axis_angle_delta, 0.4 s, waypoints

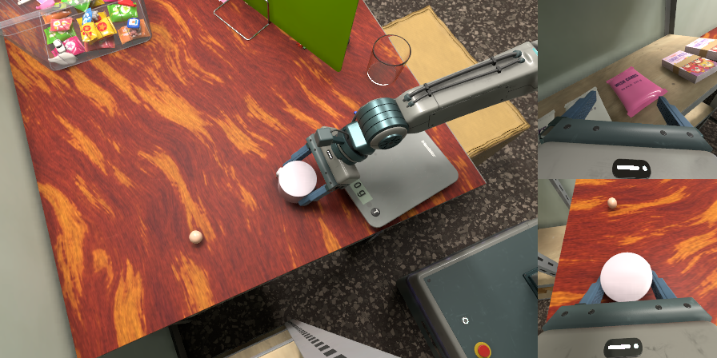R 561 -502 25, 70 -3 -71, -4 -100 0, 74. L 698 251 254, 84 -39 -37, -51 -79 -33, 110. Camera 699 -289 743, -11 -32 -94, -92 40 -2

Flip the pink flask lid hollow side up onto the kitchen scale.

right position: 0.0 0.0 1.8; rotation: -0.35 0.86 0.38 13.1; gripper: 6.4
left position: 0.0 0.0 0.0; rotation: -0.52 -0.85 0.02 0.1
